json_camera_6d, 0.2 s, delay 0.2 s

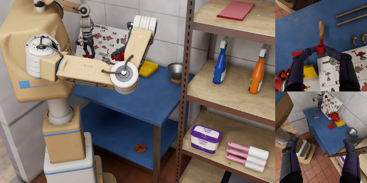R -40 -185 1311, -30 11 95, 89 -33 32, 126, tips 0 -74 146, 0 74 147. L -309 -228 1922, 3 81 58, -69 -40 60, 15, tips 0 16 144, 0 -16 146. Base. Camera 1104, -2 -82 -57
{"right": {"position": [-0.040, -0.185, 1.311], "rotation": [-0.347, -0.938, 0.004, 0.890, -0.328, 0.317], "gripper": 0.126, "thumb": [0.000, -0.074, 0.146], "index": [0.000, 0.074, 0.147]}, "left": {"position": [-0.309, -0.228, 1.922], "rotation": [-0.722, 0.416, -0.553, -0.692, -0.404, 0.598], "gripper": 0.015, "thumb": [0.000, 0.016, 0.144], "index": [0.000, -0.016, 0.146]}, "base": [0.000, 0.000, 0.000]}

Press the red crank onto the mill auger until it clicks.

{"right": {"position": [-0.040, -0.185, 1.311], "rotation": [-0.348, -0.937, 0.004, 0.890, -0.329, 0.316], "gripper": 0.126, "thumb": [0.000, -0.074, 0.146], "index": [0.000, 0.074, 0.147]}, "left": {"position": [-0.301, -0.234, 1.903], "rotation": [-0.612, 0.445, -0.654, -0.791, -0.341, 0.508], "gripper": 0.002, "thumb": [0.000, -0.007, 0.133], "index": [0.000, 0.018, 0.126]}, "base": [0.000, 0.000, 0.000]}
